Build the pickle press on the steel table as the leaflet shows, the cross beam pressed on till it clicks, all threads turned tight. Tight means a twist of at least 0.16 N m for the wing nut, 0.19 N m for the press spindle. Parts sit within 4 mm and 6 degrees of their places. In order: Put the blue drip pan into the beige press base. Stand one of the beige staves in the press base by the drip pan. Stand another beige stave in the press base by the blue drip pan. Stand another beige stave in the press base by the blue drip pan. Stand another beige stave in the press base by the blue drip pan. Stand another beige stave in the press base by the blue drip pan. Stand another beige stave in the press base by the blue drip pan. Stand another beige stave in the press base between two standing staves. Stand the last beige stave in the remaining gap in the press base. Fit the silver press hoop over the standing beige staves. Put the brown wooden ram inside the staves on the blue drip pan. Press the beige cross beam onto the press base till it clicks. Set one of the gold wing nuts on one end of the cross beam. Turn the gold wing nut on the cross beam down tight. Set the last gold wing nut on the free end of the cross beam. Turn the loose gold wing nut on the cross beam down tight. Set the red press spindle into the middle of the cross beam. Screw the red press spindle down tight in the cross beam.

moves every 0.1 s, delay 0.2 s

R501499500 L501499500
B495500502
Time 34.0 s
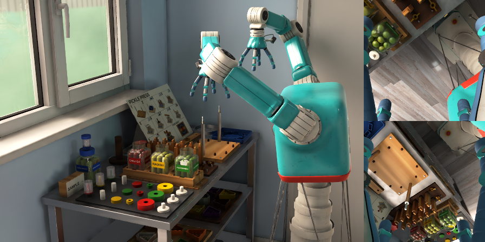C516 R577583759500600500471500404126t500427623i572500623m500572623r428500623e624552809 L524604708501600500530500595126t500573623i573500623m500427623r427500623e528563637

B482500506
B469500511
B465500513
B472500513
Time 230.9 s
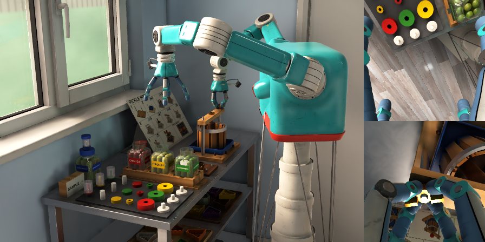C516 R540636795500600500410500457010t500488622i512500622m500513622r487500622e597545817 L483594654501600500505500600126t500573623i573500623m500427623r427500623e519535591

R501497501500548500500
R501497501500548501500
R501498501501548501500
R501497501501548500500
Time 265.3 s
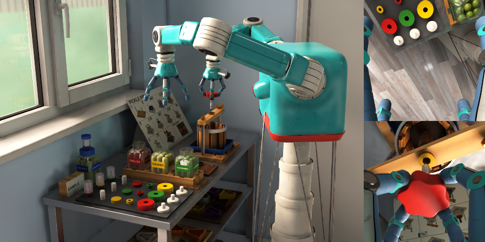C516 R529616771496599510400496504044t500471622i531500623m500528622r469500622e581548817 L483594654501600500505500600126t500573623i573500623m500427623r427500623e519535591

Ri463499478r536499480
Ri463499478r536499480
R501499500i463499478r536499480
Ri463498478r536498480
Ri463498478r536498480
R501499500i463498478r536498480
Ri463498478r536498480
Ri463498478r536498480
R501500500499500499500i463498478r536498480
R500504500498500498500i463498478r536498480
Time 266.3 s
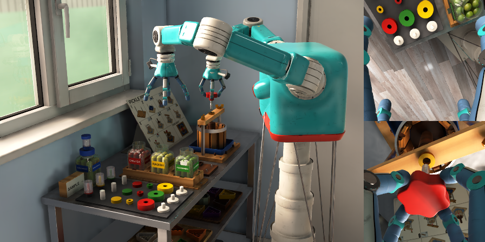C516 R529617772496599510400496504044t500471622i531500623m500528622r469500622e581548817 L483594654501600500505500600126t500573623i573500623m500427623r427500623e519535591

R500507499497500498500i463498478r536498480
R500506499i463498478r536498480
R500503500i463498478r536498480
R501503500500500500500i463498478r536498480
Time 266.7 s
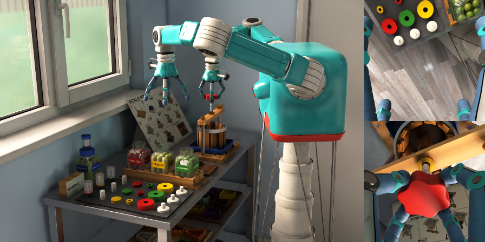C516 R529620771498600506400498504044t500471622i531500623m500528622r469500622e580549818 L483594654501600500505500600126t500573623i573500623m500427623r427500623e519535591

R501502500i463498478r536498480
Ri463498478r536498480
Ri463498478r536498480
Ri463498478r536498480
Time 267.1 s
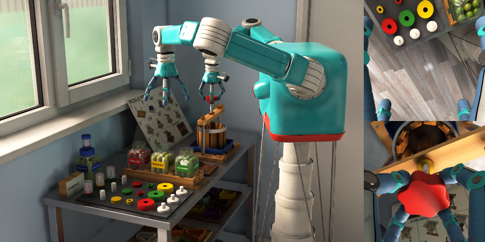C516 R529621771499600506400498504044t500471622i531500623m500528622r469500622e580549818 L483594654501600500505500600126t500573623i573500623m500427623r427500623e519535591

Ri463498478r536498480
R501499500i463498478r536498480
R501501500i463498478r536498480
R501502500500510500500i463498478r536498480
R500501500500530500500i463498478r536498480
R500501500500546500500i463498478r536498480
R500501500499552500500i463498478r536498480
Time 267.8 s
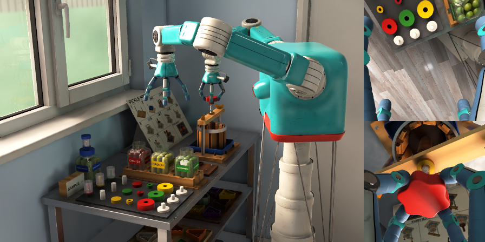C516 R529621771499600507401498516044t500471622i531500623m500528622r469500622e579550818 L483594654501600500505500600126t500573623i573500623m500427623r427500623e519535591

R500501501499553500500i463498478r536498480
R500501501500552500500i463498478r536498480e498498499
R500501501500553500500i463498478r536498481
R501501501500553501500i462498478r536498481
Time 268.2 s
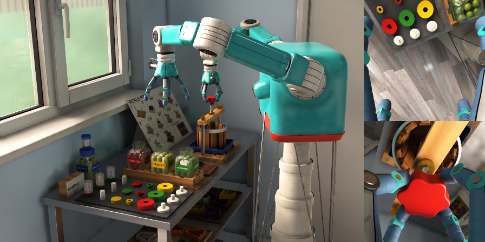C516 R529622771504600505440499580044t500471622i531500623m500528622r469500622e578550817 L483594654501600500505500600126t500573623i573500623m500427623r427500623e519535591

R501501501500543501500t500513495i477498491m500481493r522498492
R500501501500522500500t500501500i497500500m500498500r502500500
Rt500499500i501500500m500501500r499500500
Rt500498500i502500500m500502500r498500500
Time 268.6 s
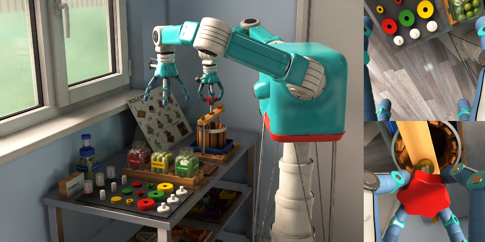C516 R529622772506600502502498600044t500470622i532500623m500528622r468500622e578550817 L483594654501600500505500600126t500573623i573500623m500427623r427500623e519535591

Rt500497500i503500500m500503500r498500500
R501500500t500493500i507500500m500509500r494500500
Rt500483500i515500500m500517501r484500500
Rt500483501i516500500m500518501r484500501
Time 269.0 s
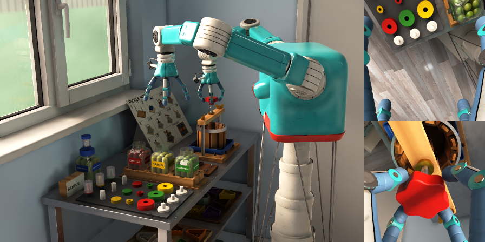C516 R529622772507600501504498600051t500466622i535500623m500532622r465500623e578550817 L483594654501600500505500600126t500573623i573500623m500427623r427500623e519535591

hold
Rm500507500r495500500
hold
hold
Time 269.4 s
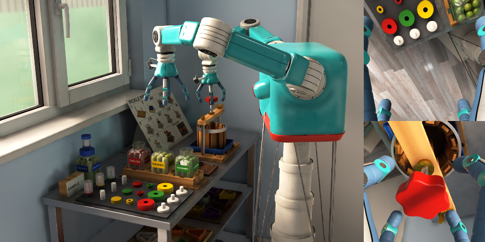C516 R529622772506600501504498600087t500449623i550500623m500549623r449500624e578550817 L483594654501600500505500600126t500573623i573500623m500427623r427500623e519535591

R501497500499500502500
R501493499499500505500
R502492499499500506500
hold
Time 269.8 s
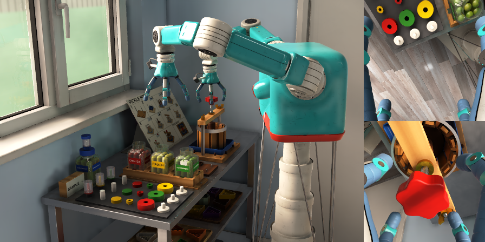C516 R529621771503600501504499600089t500448623i551500623m500551623r448500623e580549818 L483594654501600500505500600126t500573623i573500623m500427623r427500623e519535591

hold
hold
R501498507
R502498513
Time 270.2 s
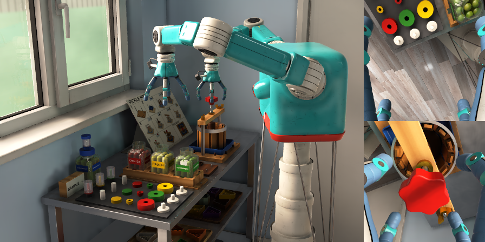C516 R529620771500600500504500600089t500448623i551500623m500551623r448500623e582549818 L483594654501600500505500600126t500573623i573500623m500427623r427500623e519535591

R502499515
R500499513
R496499508
R491499505
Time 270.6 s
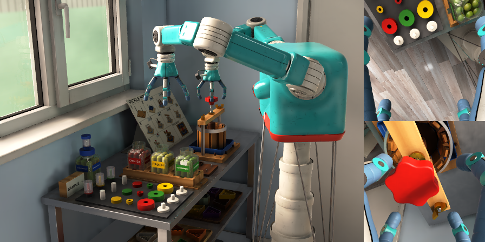C516 R529620777500600500504500600090t500447623i551500623m500551623r448500623e586548818 L483594654501600500505500600126t500573623i573500623m500427623r427500623e519535591

R487500508t500503500
R485500512t500505500
R490500520501501500500t500506500
R498500527t500507500
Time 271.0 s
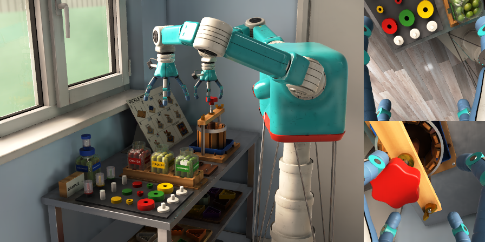C516 R524621780500600500504500600093t500444623i551500623m500551623r448500623e583549818 L483594654501600500505500600126t500573623i573500623m500427623r427500623e519535591

R511500527t500508500
R524500521t500508500
R532500508
R531500495500499500500t500499501
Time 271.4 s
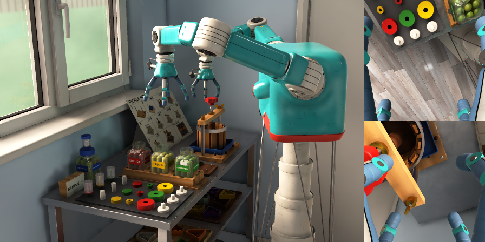C516 R526621791500600500505500600085t500453623i551500623m500551623r448500623e591548819 L483594654501600500505500600126t500573623i573500623m500427623r427500623e519535591

R524500483t500496501
R514500475500500500500t500494501
R500500472t500492500
R487500472t500490500
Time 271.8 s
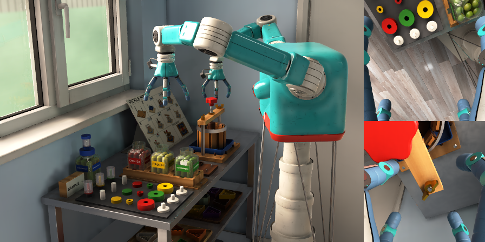C516 R537621785500600500505500600081t500457623i551500623m500551623r448500623e597546818 L483594654501600500505500600126t500573623i573500623m500427623r427500623e519535591

R475500482t500490499
R469500495t500495499
R472500508
R480500519t500502500
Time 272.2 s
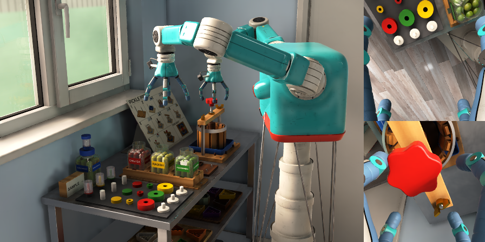C516 R529622778500600500504500600095t500443623i551500623m500551623r448500623e585549819 L483594654501600500505500600126t500573623i573500623m500427623r427500623e519535591

R492500526500501500500t500505501
R504500528500501500500t500508501
R519500525t500511501
R531500516t500512501
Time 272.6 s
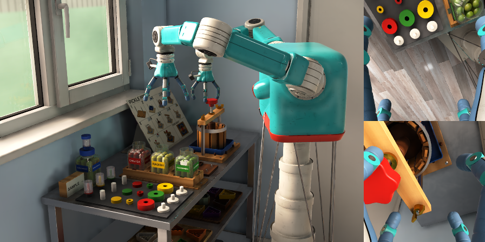C516 R522622787499600500507500600097t500440622i551500623m500551623r448500623e586550819 L483594654501600500505500600126t500573623i573500623m500427623r427500623e519535591

R535500500
R529500487500499500500
R518501478t500497500
R507501472t500494500
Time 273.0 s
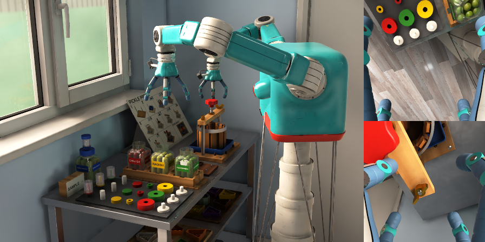C516 R535623789500600500507500600082t500456623i551500623m500551623r448500623e597547818 L483594654500600500505500600126t500573623i573500623m500427623r427500623e519535591

R493500471t500491501
R480500476t500488501
R470500489t500491500e468505499
R470500503500502500500t500497499
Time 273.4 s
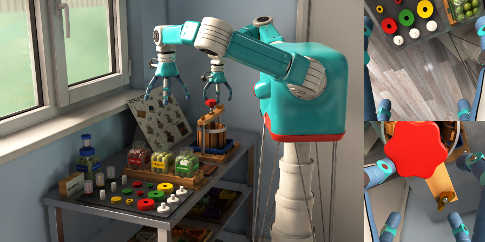C516 R534623778500600500506500600090t500448624i551500623m500551623r448500623e590549819 L484594654500600500505500600126t500573623i573500623m500427623r427500623e519535591

R477499516
R487500524t500503500
R500500527t500506501
R512500526t500507501
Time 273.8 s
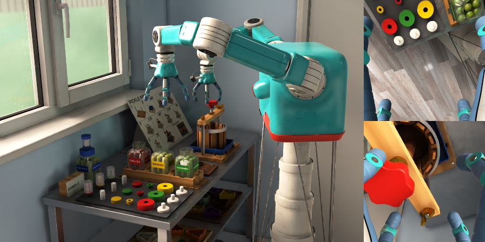C516 R523624783500600500507500600097t500441622i551500623m500551623r448500623e583550818 L483594654501600500505500600126t500573623i573500623m500427623r427500623e519535591

R525501519t500509501
R536501507t500508500
R533500492
R524500481500499500500
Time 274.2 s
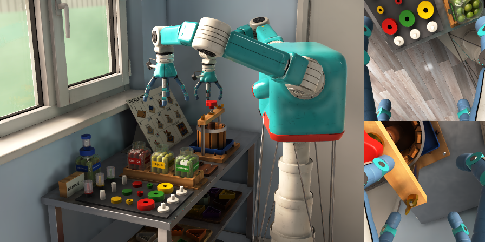C516 R530624791500600500509500600085t500453623i551500623m500551623r448500623e594547819 L483594654501600500505500600126t500573623i573500623m500427623r427500623e519535591

R511501473t500495500
R500501470t500492500
R485500473t500488501
R474500482t500488500
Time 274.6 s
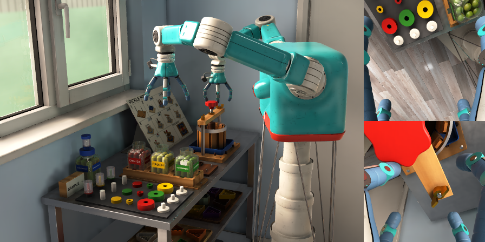C516 R537625782500600500508500600082t500456623i551500623m500551623r448500623e594547819 L484594654500600500505500600126t500573623i573500623m500427623r427500623e519535591

R469500497
R473500510500502500500
R484500520t500503500
R494500526t500503500
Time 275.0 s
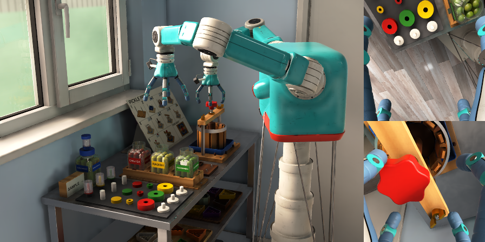C516 R525626779500600500508500600095t500443623i551500623m500551623r448500623e583550818 L483594654501600500505500600126t500573623i573500623m500427623r427500623e519535591

R507500527t500506501
R520500523t500509501
R531500512t500509501
R537501498t500504500
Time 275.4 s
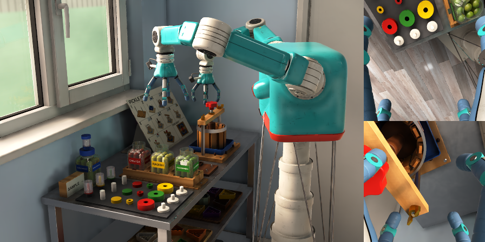C516 R525626790499600500511500599091t500447623i551500623m500551623r448500623e589549819 L482594654501600500505500600126t500573623i573500623m500427623r427500623e519535591

R528500485
R517501476500499500500t500496500
R504500471500500500500t500494500
R492500471t500490501
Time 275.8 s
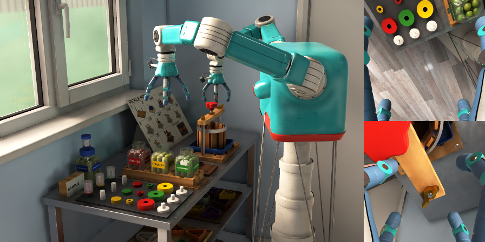C516 R537626786500600500510500600080t500457623i551500623m500551623r448500623e596547819 L483594654501600500505500600126t500573623i573500623m500427623r427500623e519535591

R478500478t500488500
R469500490t500491500
R471500505e478503498
R478500516t500502500
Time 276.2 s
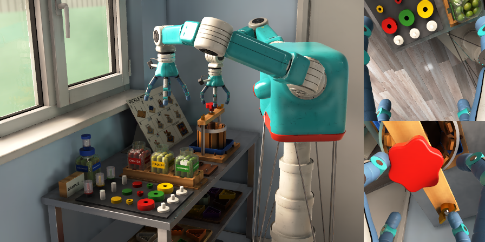C516 R530627778500600500509500600095t500443623i551500623m500551623r448500623e585551819 L483594654501600500505500600126t500573623i573500623m500427623r427500623e519535591

R490499524t500505500
R502500527500501500500t500505500
R515500525t500508501
R527500518t500509501
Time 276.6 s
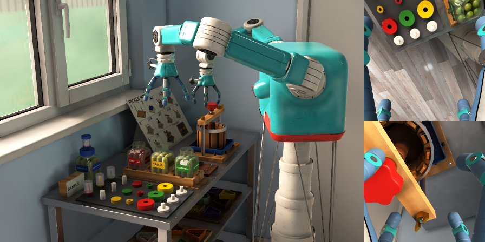C516 R523627786500600500511500599097t500441622i551500623m500551623r448500623e584550819 L483594654501600500505500600126t500573623i573500623m500427623r427500623e519535591

R535501503500499499500t500506500
R532500489
R521500478
R510500472t500495500
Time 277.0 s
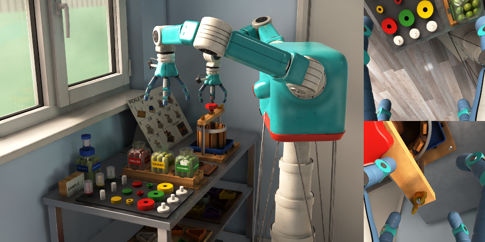C516 R535628790500600500512500599083t500454623i551500623m500551623r448500623e595547819 L483594654500600500505500600126t500573623i573500623m500427623r427500623e519535591

R497500471t500491500
R485500474t500488501
R478499484t500489500
R479500494t500495500
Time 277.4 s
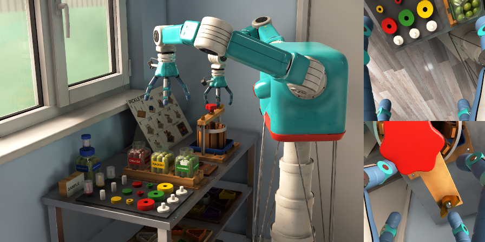C516 R536629779501600500510500599089t500449623i551500623m500551623r448500623e589549819 L484594654500600500505500600126t500573623i573500623m500427623r427500623e519535591

R489499494t500499500
R497498489t500502500
R499498486t500504500
R499499486t500504500
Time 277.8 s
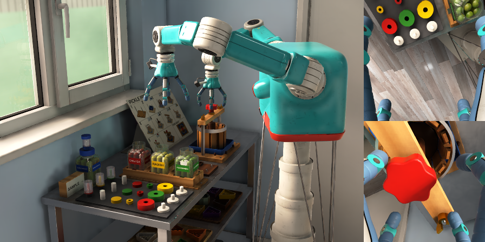C516 R529629775500600500511500599094t500444623i551500623m500551623r448500623e582551819 L483594654501600500505500600126t500573623i573500623m500427623r427500623e519535591

R500499491
hold
hold
hold
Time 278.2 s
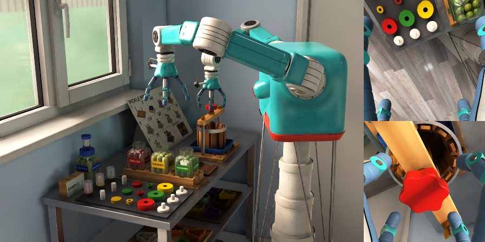C516 R529629771500600500511500599090t500448623i551500623m500551623r448500623e579552818 L483594654501600500505500600126t500573623i573500623m500427623r427500623e519535591

Rt500504500i496500500m500496500r504500500
Rt500505500i495500500r505500500
Ri495500500m500496500r505500500
Rt500503500i495500500m500495500r505500500
Ri495500500m500495500r505500500
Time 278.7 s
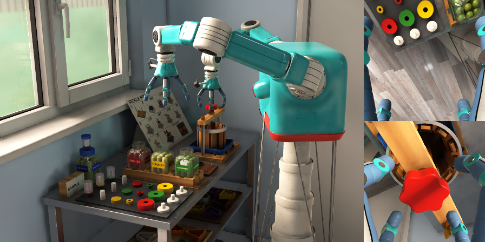C516 R529629771500600500511500599082t500452623i547500623m500548623r452500623e579552818 L483594654501600500505500600126t500573623i573500623m500427623r427500623e519535591

Rt500503500
Rt500503500i496500500m500496500r504500500
Rt500513499i482500497m500482497r518500497
R500499499500497500500t500504500i495500499m500495499r505500499
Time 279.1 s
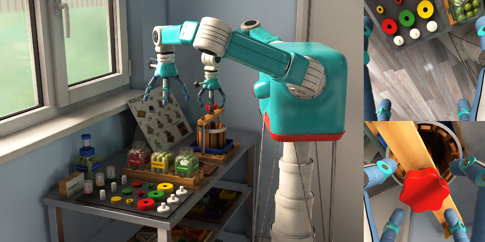C516 R529629771500600500511500599074t500455623i543500623m500543623r457500623e579552818 L483594654501600500505500600126t500573623i573500623m500427623r427500623e519535591

R500499499500480500500t500499500i504500500m500504500r496500500
R501499500500462500500
R501499500500454500500
R501499500500452500500e500497499
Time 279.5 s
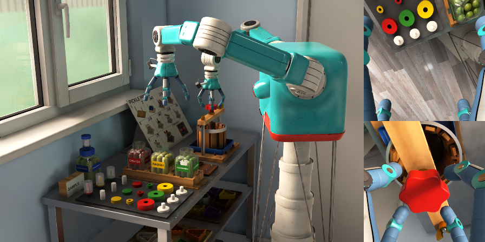C516 R529629771500600500482500598068t500458623i540500623m500540623r460500623e579552818 L483594654501600500505500600126t500573623i573500623m500427623r427500623e519535591

R501499500500451500500
R501498500500451500500
R501498500500452499500
R501499500500452499500
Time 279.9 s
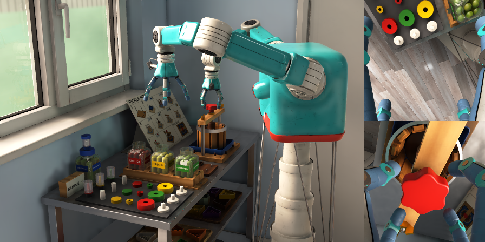C516 R529629771500600500421500561071t500458623i542500623m500542623r458500623e580551818 L483594654501600500505500600126t500573623i573500623m500427623r427500623e519535591

R500499500500452500500
R500499500500452500500
R501499500500452500500
R501499500500452500500
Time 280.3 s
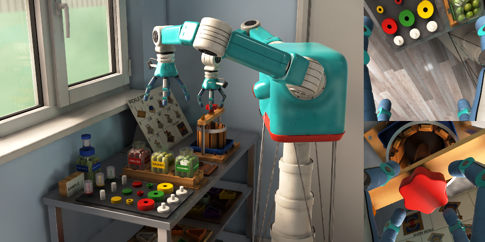C516 R529629771500600500400500493071t500458623i542500623m500542623r458500623e579552818 L483594654501600500505500600126t500573623i573500623m500427623r427500623e519535591

R501498500500452500500
R501499500500455499500t500504500i497500500m500496500r503500500e498497499
R501504500500471499500t500507500i490500499m500490499r510500499
R500508499t500503500i497500500m500497500r503500500
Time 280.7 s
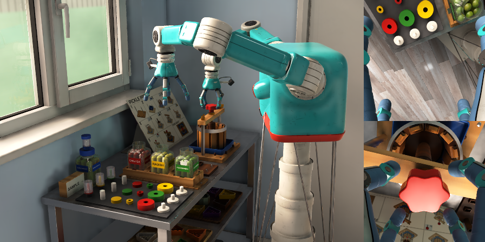C516 R529629771500600500429500430070t500458623i542500623m500542623r458500623e579552818 L483594654501600500505500600126t500573623i573500623m500427623r427500623e519535591

R501506499t500508500i492500500m500492500r509500500
Rt500511501i489500501m500489501r511500501
Rt500511500m500489500r511500500
Rt500505498i490500497m500490497r511500497
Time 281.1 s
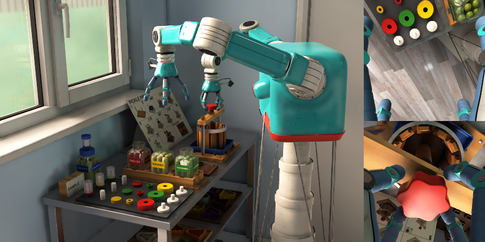C516 R529631771500600500435500424051t500468623i533500623m500532623r467500623e578552818 L483594654501600500505500600126t500573623i573500623m500427623r427500623e519535591

R501500500t500515492i475500488m500478489r526500488
Rt500525487i463500478m500466480r538500478
Ri463500479
R502498500500503500500i464500480m500468482
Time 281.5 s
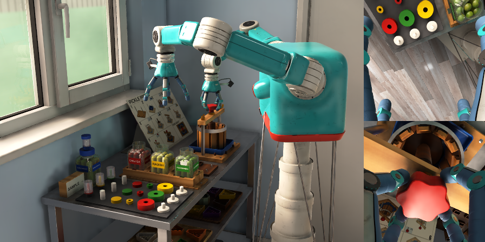C516 R529632771500600500435500424044t500470622i531500622m500528622r468500623e578552818 L483594654501600500505500600126t500573623i573500623m500427623r427500623e519535591

R501498500500519500500
R501498500500536501500
R502498500500545501500
R502498500500546500500
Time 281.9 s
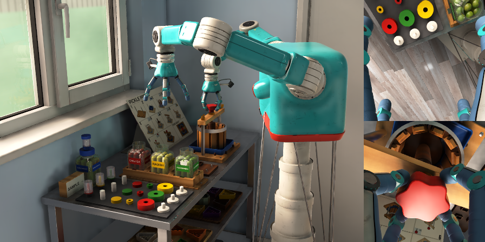C516 R529632771500600500417500445044t500470622i531500622m500528622r469500623e578553818 L483594654501600500505500600126t500573623i573500623m500427623r427500623e519535591

R502498500500546500500
R502498500500546501500
R502498500500546501500
R502498500500546500500
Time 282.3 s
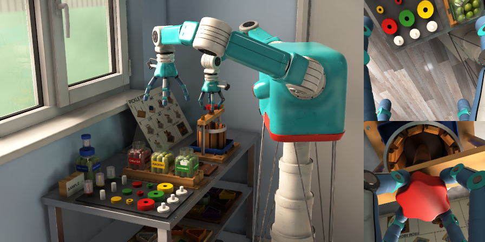C516 R529632771500600500401500511044t500470622i531500622m500528622r469500623e578553818 L483594654501600500505500600126t500573623i573500623m500427623r427500623e519535591

R502498499500546500500
R502498499500545500500e499497499
R502498499500545501500
R502498499500543501500
